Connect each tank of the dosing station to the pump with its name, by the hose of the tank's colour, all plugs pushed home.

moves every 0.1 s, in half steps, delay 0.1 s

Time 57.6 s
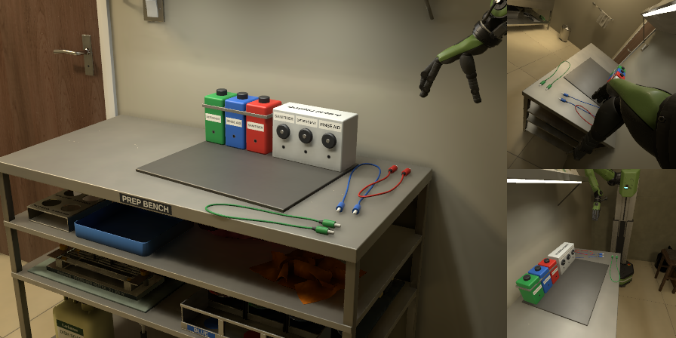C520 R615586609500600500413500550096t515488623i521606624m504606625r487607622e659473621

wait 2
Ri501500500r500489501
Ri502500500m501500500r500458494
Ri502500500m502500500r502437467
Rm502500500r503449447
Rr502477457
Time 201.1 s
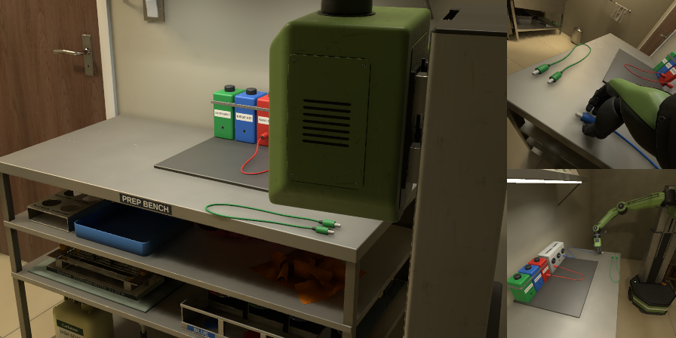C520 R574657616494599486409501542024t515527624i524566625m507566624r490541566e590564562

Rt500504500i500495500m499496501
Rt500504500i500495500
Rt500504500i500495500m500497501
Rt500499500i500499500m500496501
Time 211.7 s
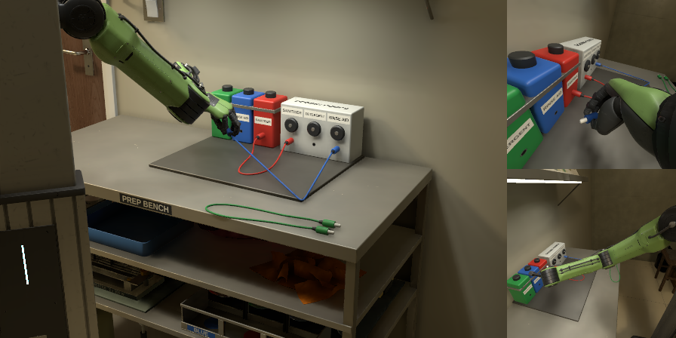C520 R486641726523591535587497451006t504542621i525555625m507571628r490543556e464600650

hold
hold
R497502504500500500500 B500500500
R503510505502502500500
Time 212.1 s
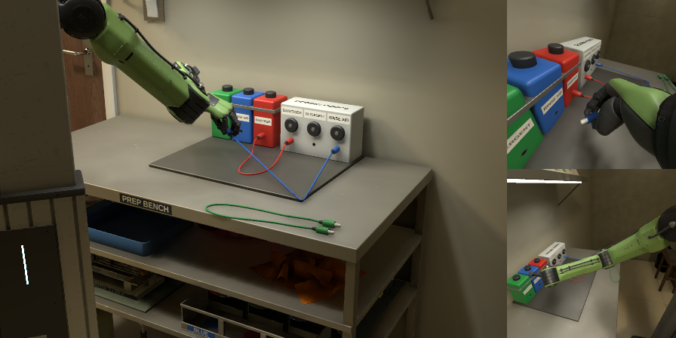C520 R486641726523591535587497451005t503543620i524555625m508571628r490543556e464600650

R506518511504504503500
R508520515506504503500
R506518513506504503500
hold
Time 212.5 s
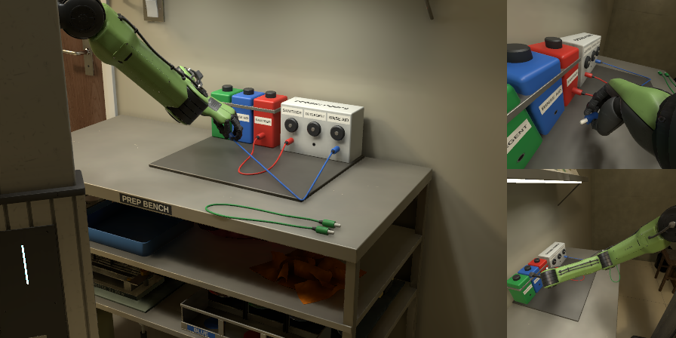C520 R488646727523591535586498449005t503542620i524555625m508571628r490543556e463600650

hold
R497498508
Rt516521492i497488495
R499494506
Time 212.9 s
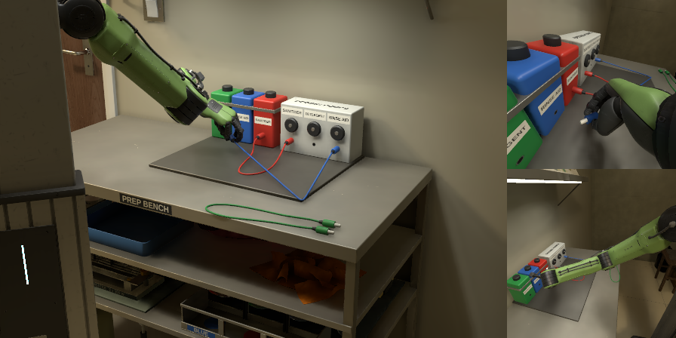C520 R488647727523591536585499448005t503542620i524555625m508570627r490543556e462601650

R501480492501502494500
R506462479500502490500
R512444465499502484500
R515428460502500478500t514525489i496489495m498480491
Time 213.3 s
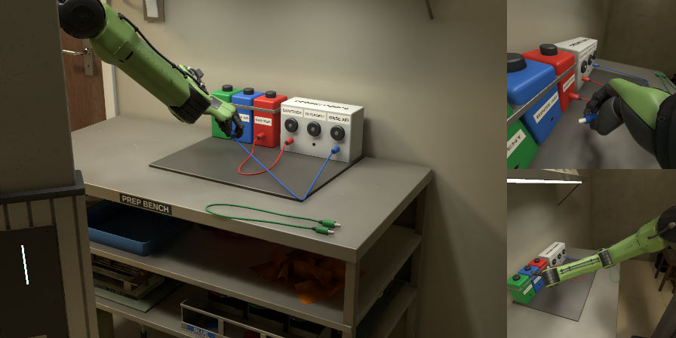C520 R490641724528589535585494447007t505539622i525555625m507568627r490543556e465599648

R514418464508494475500
R511416471512488474500
R506420475519488473500t512526488m499482493
R504428476525488474500
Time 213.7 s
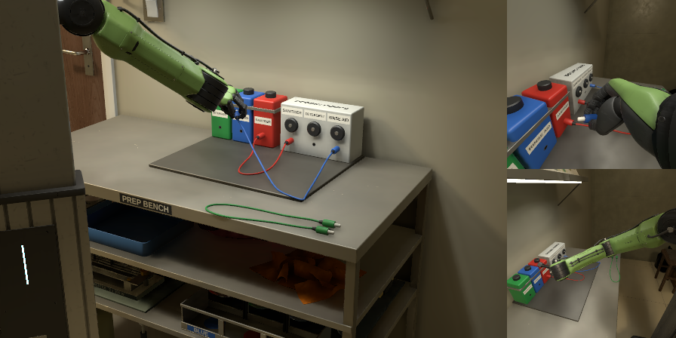C520 R493624717542580543585482451008t507538622i524557625m506567626r490543556e476591642

R508436475523486473500
R512442476515484472500t509520492i497490496m500487495
R515452480503482470500t508518493i498491497
R514460486493482468500
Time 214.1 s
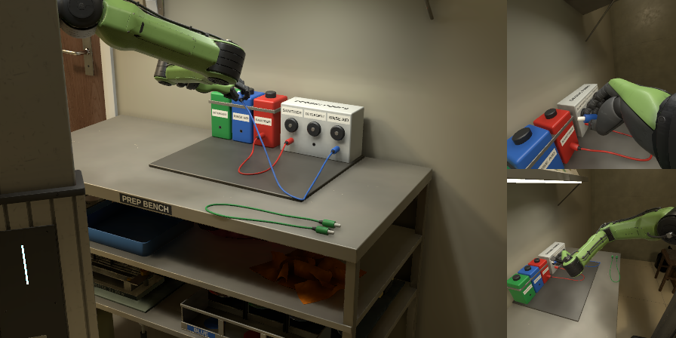C520 R495610713550564558586471457009t507538622i524557625m506567627r490543556e487573637

R511468494487482469500m499489496
R508474499484484471500
R504482501485486477500t506519493i497490496
R500488502488490484500
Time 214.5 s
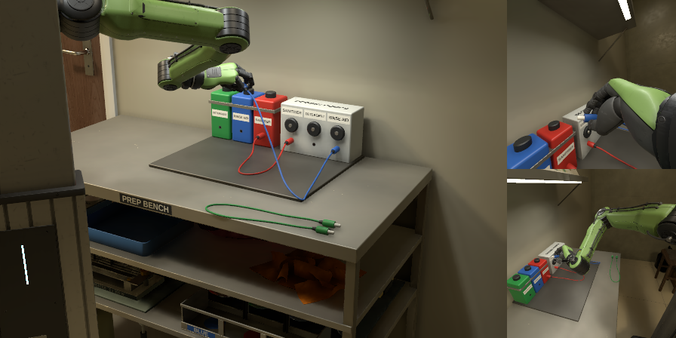C520 R497604711555558560583452470009t508538622i525558626m506566627r490543556e491555642

R498494502493494493500
Rt506520492i497489496
Rt506523490i497488495m500487495
R500498500500500500500t507526488i497487495m500486495
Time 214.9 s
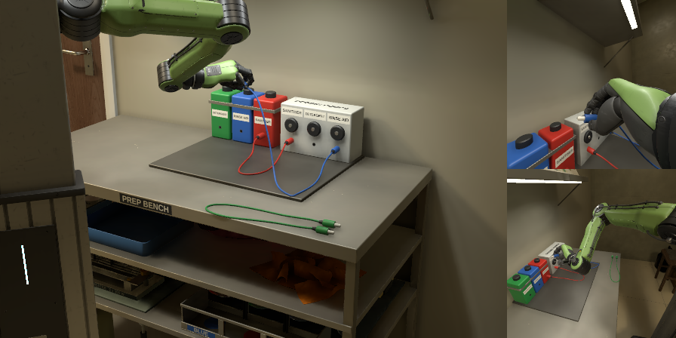C520 R497603712556557560580445477009t506538622i524557625m506566627r490543556e491550645

Rt507527487i497486494m499485494
R500500500t508526488
hold
hold
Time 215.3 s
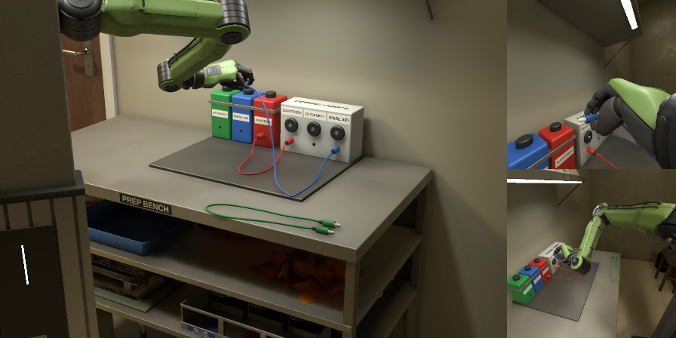C520 R497603712556557560580445477007t503540621i524556625m507567627r490543556e491550645

hold
hold
hold
R496512499499504508500
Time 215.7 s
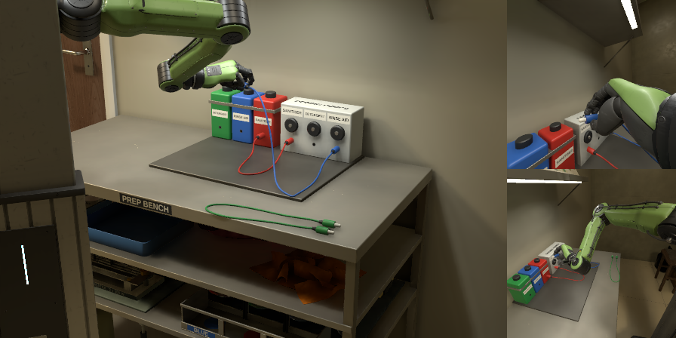C520 R497603712556557560580445477007t503540621i524556625m507567627r490543556e491550645

R492526501497506520500
R487540506497508528500i497489496
R482550509497510532500
R475560514497512534500
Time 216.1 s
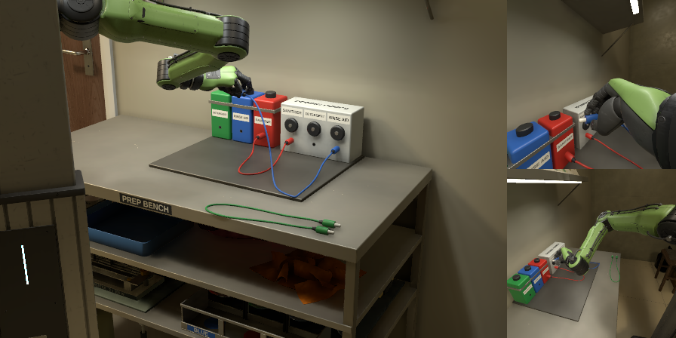C520 R495610712550566556587457474006t503540621i523556625m507567627r490543556e491560640

R470566520494512536500
R466568525492514535500
R461568526493514533500
R455568527491514533500
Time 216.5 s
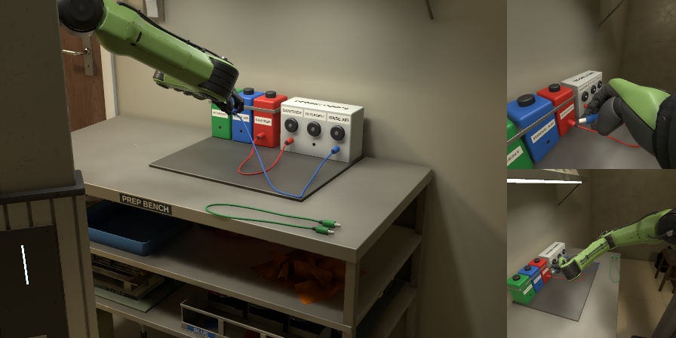C520 R488624716536580548592479467006t503540621i523556625m507567627r490543556e483583637

R453566529489516533500
R448562530485518530500
R449556528483518528500
R450548522482518525500
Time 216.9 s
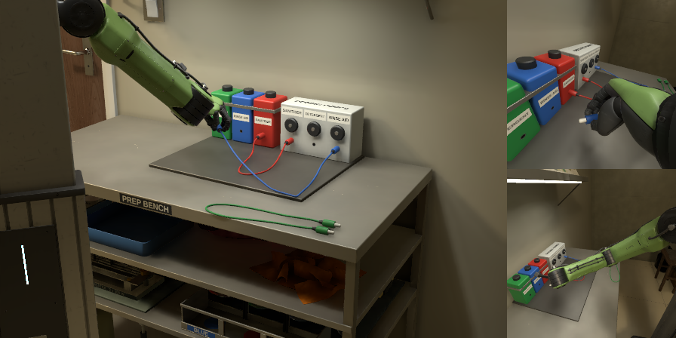C520 R478638722522591536590496456006t503540621i523556625m507567627r490543556e467600644

R455544515478520523500
R474544508479520519500
R493548505480518513500
R502546500484514510500
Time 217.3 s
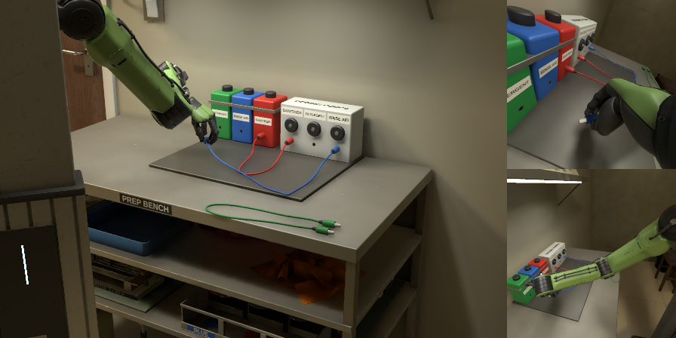C520 R470648724511598519583502444006t503540621i523556625m507567627r490543556e453605655

R502538500489510506500
R500522500495506503500
hold
hold
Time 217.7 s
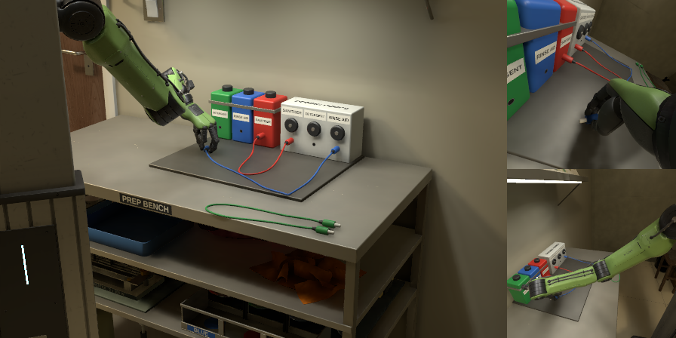C520 R470654724508599512579501439006t502540621i523556625m507567627r490543556e448604661

R502502502
hold
hold
hold
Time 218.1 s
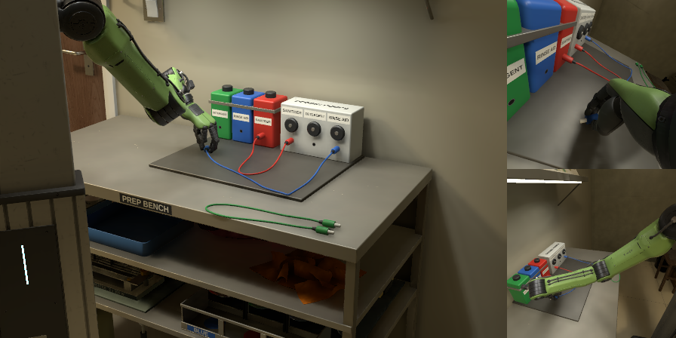C520 R470654724508599512579501439006t502540621i523555625m507567627r490543556e448604661

R500500500500500500500
hold
hold
hold
Rt510523490m499484494
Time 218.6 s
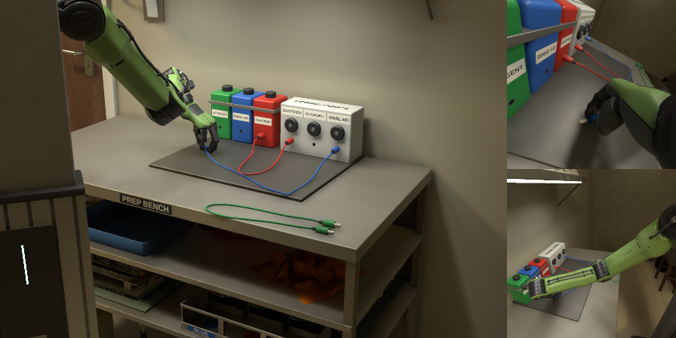C520 R470654724508599512579501439006t502540621i523556625m507567627r490543556e448604661

Rt505512496i499495498m499492498
Rt500499500i500501500m500501500
Rt500498500i500502500m500502500
Rt500498500i500503500m500503500
Rt501497500i500504500m500504500
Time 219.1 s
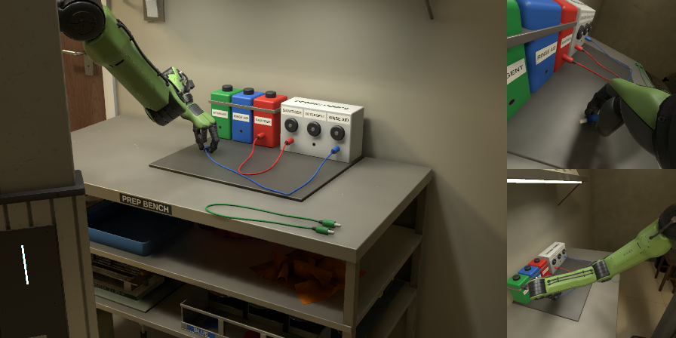C520 R470654724508599512579501439010t501538621i523557625m507569627r490543556e448604661

Rt505489501i500511500m500508499r500499503
Rt509487502i500511500m500508498r500498506
Rt509490503r500498508
Rt507495502m500498499
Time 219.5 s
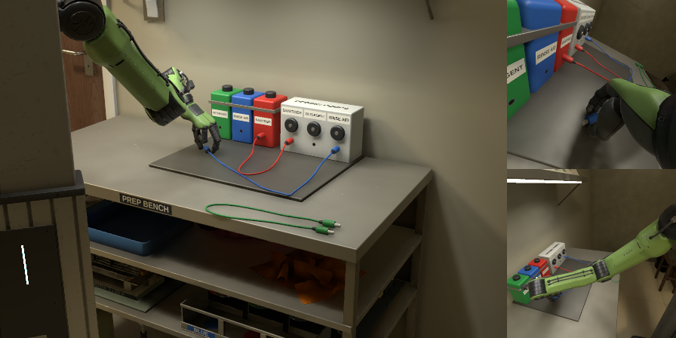C520 R470654724508599512579501439030t508527622i523568625m507577626r490541560e448604661

Rt505498501m500494500r500499504
Ri501501500m500493500
Rr500500502
hold
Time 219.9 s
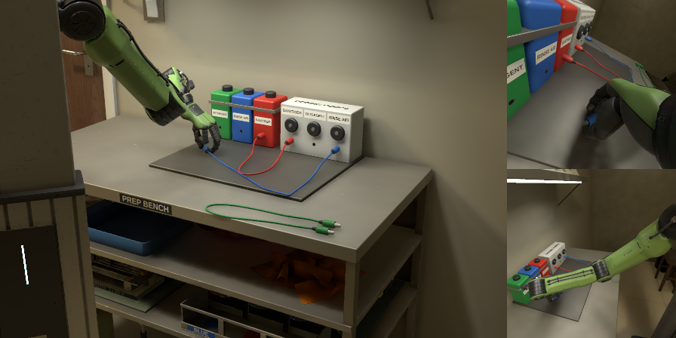C520 R470654724508599512579501439032t514524624i524570625m507572625r490540565e448604661

hold
R500490500505496497500
R500472498511490494500
R499460492512482490500
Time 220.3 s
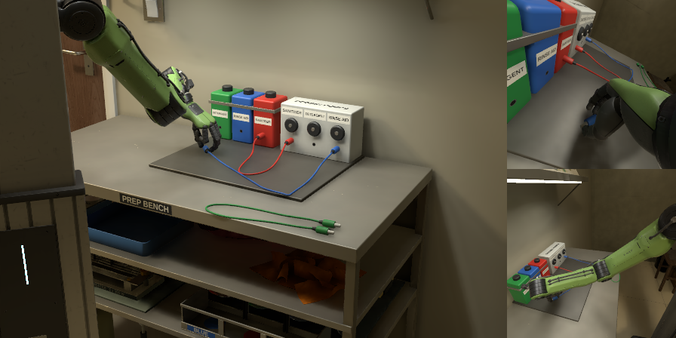C520 R470653725509599514580501440032t514524624i524571625m507570625r490540566e449605660

R495458481510472489500
R492468474504466490500
R491480468497464491500
R491488468493464493500
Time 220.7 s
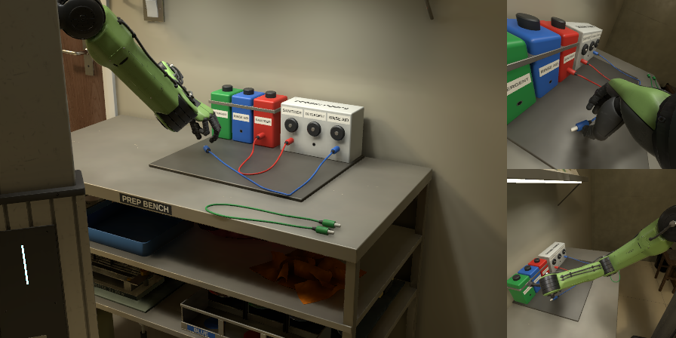C520 R469645721512597522591498458032t514524624i524571625m507570625r490540566e456605651

R489492470491466494500
R490494474491472494500
R489496478492478497500
R492498487494486497500
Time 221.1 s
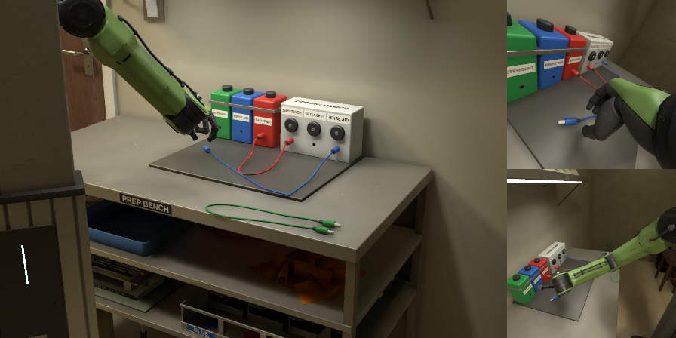C520 R468643714512598519598492480032t514524624i524571625m507570625r490540566e462605642

hold
hold
hold
hold
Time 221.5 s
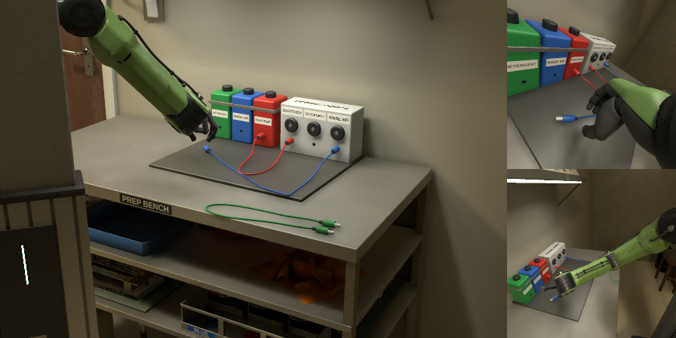C520 R467643713511598517598491485032t514524624i524571625m507570625r490540566e464604640

R493502505500492502500t501502500i500497500m500498500
R488502512500482502500t501506499i499497500m499497499r500500499
R481500519498472502500t501502500i500498500m500498500r500499500
R478500523498468502500t501508498i499496499m500496499r500500499
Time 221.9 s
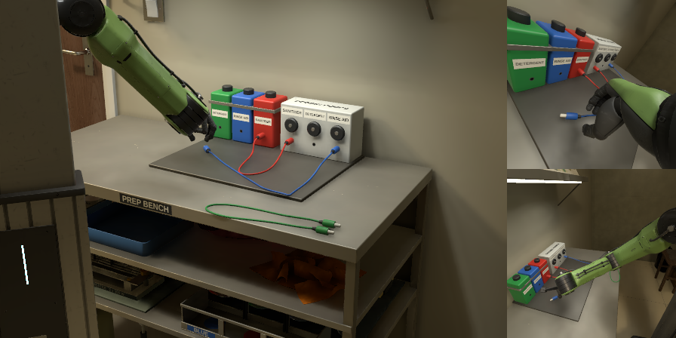C520 R465643715509598518599492493026t515527624i524568625m506568625r490540566e464604640

R474500524498466502500t500498501i500500501m500500501r500500501
R472498522498464502500t500506499i500496499m500497499r500501499
R472498522500464500500t499496502i500502501m500502501r500500501
R472498520500466500500t500497501
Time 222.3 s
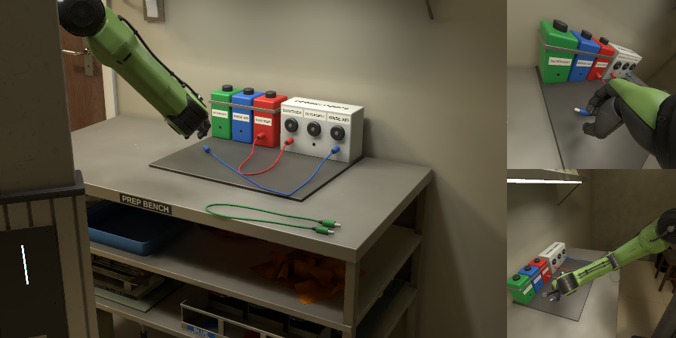C520 R460643720504598517598493519020t515530623i524565625m506566624r490541565e464605639

R477496517500472498500m500502501
R482498513500478498500t500498500
R489500506500486500500
hold
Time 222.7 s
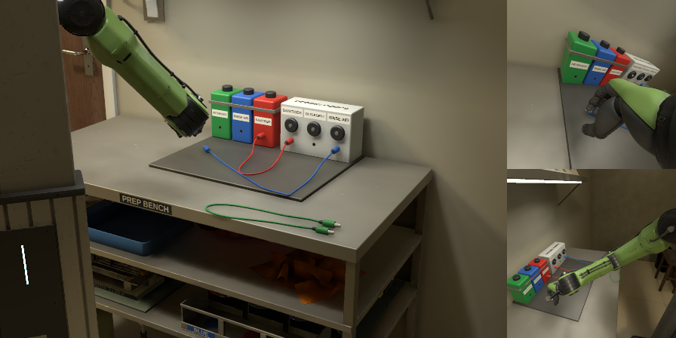C520 R455642723501598518592492538027t515526625i523568626m506568625r490540566e464605638

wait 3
B500500499
R500498500 B500500489
B500500471
R502500498500500500500 B500500456
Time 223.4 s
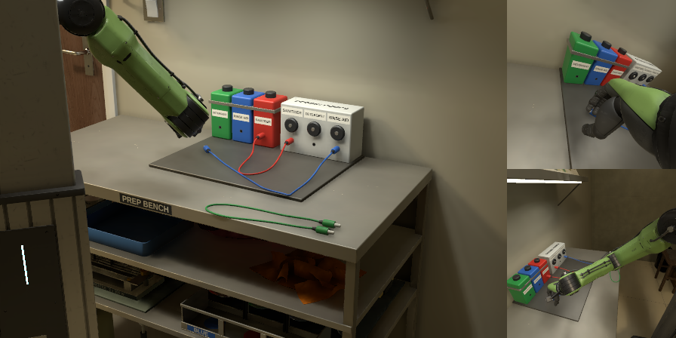C520 R456642722501598518592492538027t515526624i523568626m506568625r490540566e464605637

B500500452
B500500462
B500500481
R498498502
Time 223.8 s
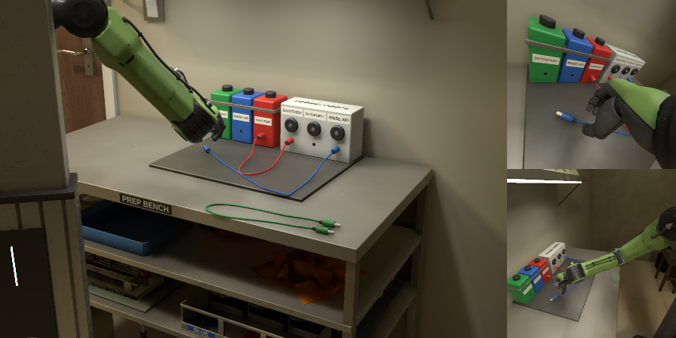C520 R473643711503598518596492526027t515526624i523568626m506568625r490540566e470605625

R497498504
hold
hold
hold
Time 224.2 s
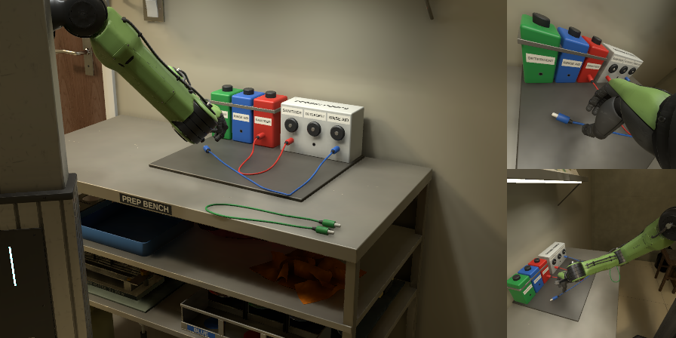C520 R473642711503598518596492525027t515526624i523568626m506568625r490540566e470605625

R494510523499498504500t500503500i500497500m500497500
R490522547499494508500t500507499i500495499m500496499r500500499
R489538555498494510500t500502500i500497500m500498500r500500499
R490550547498494512500r500500499
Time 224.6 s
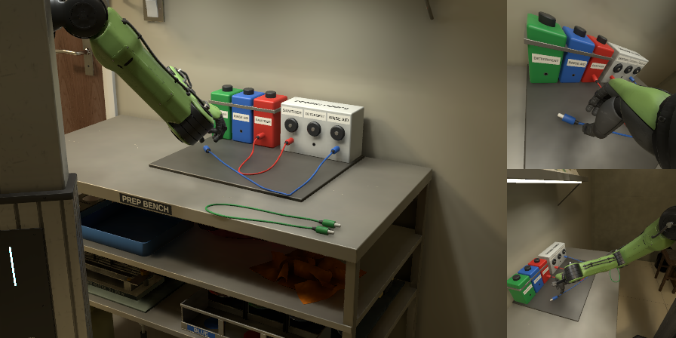C520 R472645715500599517596495527022t515528624i523566626m506566625r490540566e467607628

R493548529499496508500r500500501
R496536513499498506500r500500501
R498520502
R500506500
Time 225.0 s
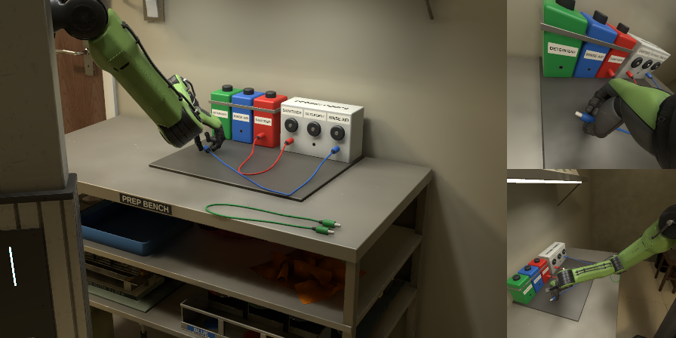C520 R470654722493599515595502530021t515528624i523565626m506565625r490540566e460610633

hold
R500506498500500500500
hold
R500504498
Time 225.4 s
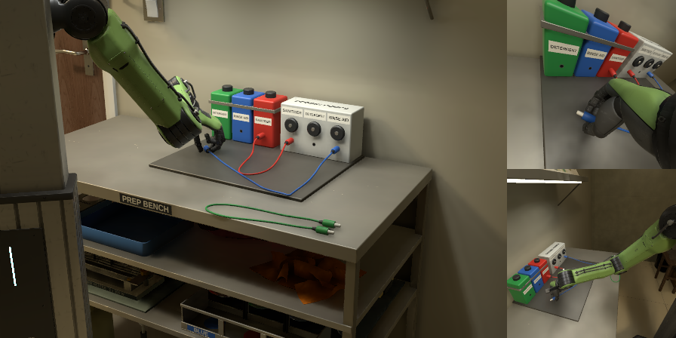C520 R470654722493598516595502530021t515528624i523565626m506564624r490540566e460610633

Rt500504500i500494500m500498501
Rt500505500m500497501
Rt500505500i500493500m500496501
Rt500501500i500497500m500496501
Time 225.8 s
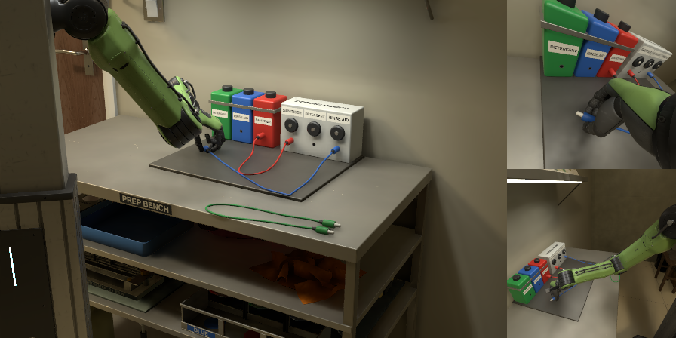C520 R470654722493598516595502530016t515531625i523561626m507563625r490540566e460610633

Ri500498499m500496500
Rt501512496i499492497m499496498r500500499
Rt503525491i498488495m499492496r500500497
Rt504533485i497484493m499489494
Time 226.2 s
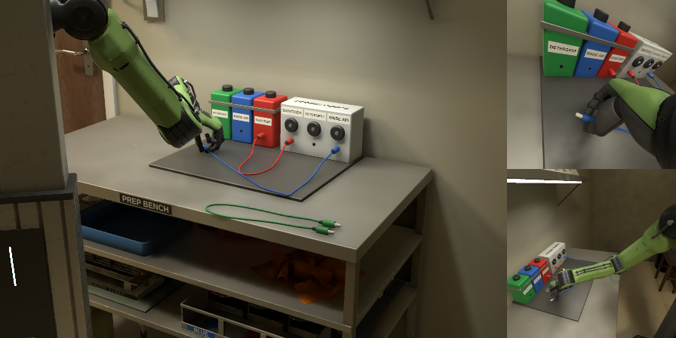C520 R470654722493598516595502530013t515531625i524558626m506560625r490540566e460610633

Rt504532486r500500497
Rt504531487m499488495r500500497
Rt504530487i497483493r500500497
Rr500500497
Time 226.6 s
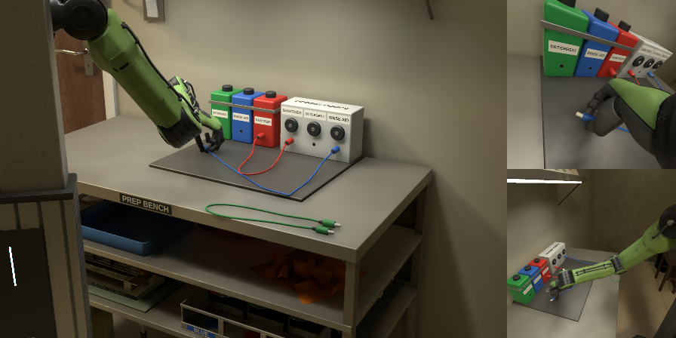C520 R470654722493598516595502530011t515533624i524558625m506560624r490540562e460610633

hold
Rr500501497
R500500498
R498478498500500498500
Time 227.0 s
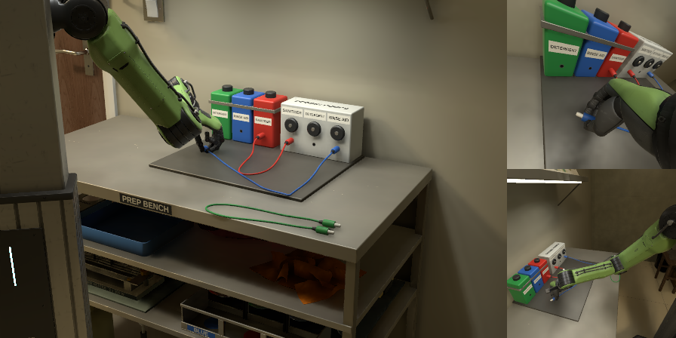C520 R470654722493598516595502530010t515533624i524558625m505560624r490540559e460610633

R500454500501502496500m500488494r500501498
R509446508507514497500
R518452515512526502500
R522462516513530504500
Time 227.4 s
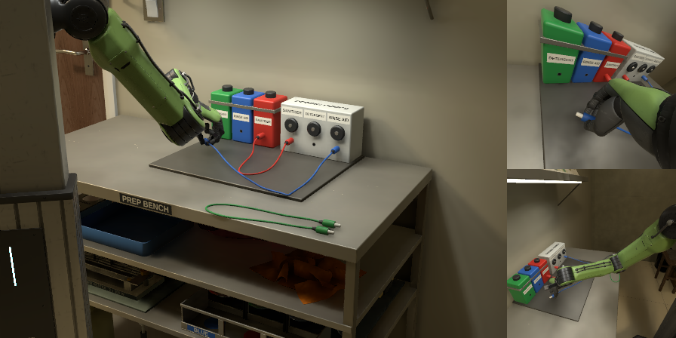C520 R470648723495598517596500528010t514533624i524558625m506560625r490542557e462609634

R524468514515532505500
R522478512515532507500r500501500
R521486509513532506500
R521494507513534506500
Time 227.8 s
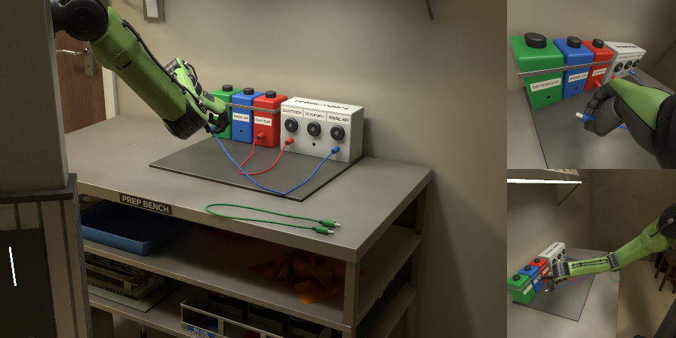C520 R476640727497596530600502504010t514533624i524558625m506560624r490542556e463606639

R521500506513534506500
R521504506513532506500
R520506503513532506500
R518510503513534508500
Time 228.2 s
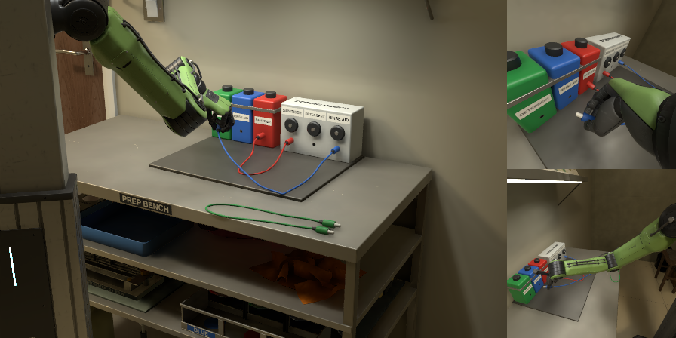C520 R480640728500592539598508480010t514533624i524558625m506560624r490543556e463605642

R518514503511534508500
R518518501511530506500
R516520501511528506500
R510518500507524505500
